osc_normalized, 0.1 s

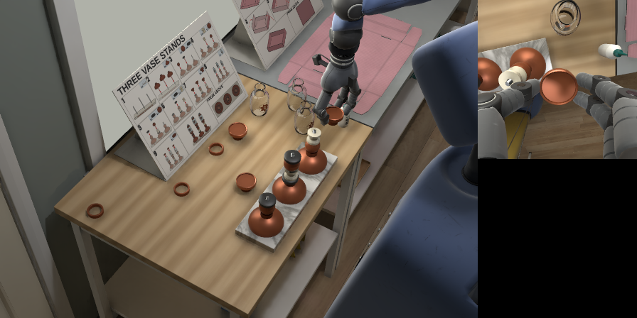R 612 -388 166, 0 0 -100, 3 -100 0, 48, tips 0 -35 177, 15 35 178, -15 35 178. Base. Camera -178 660 1399, 50 -45 -74, -66 -75 1

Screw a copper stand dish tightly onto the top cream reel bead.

[-0.038, 0.074, 0.047, 0.003, -0.012, 0.228, 0.56, 0.000, 0.000, 0.000, 0.000, 0.000, 0.000, 0.000, 0.000, 0.000, 0.000, 0.000, 0.000]
